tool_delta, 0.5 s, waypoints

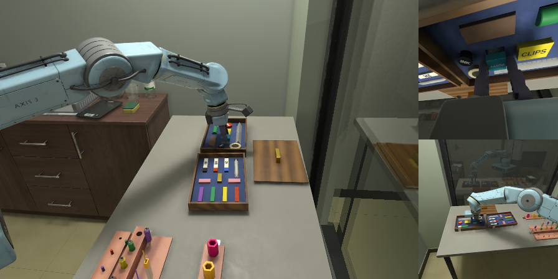R 25 449 792, 18 98 -3, 13 0 99, 26. Camera 486, -3 50 87, 100 6 0

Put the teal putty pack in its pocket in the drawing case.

R502500511500500500495
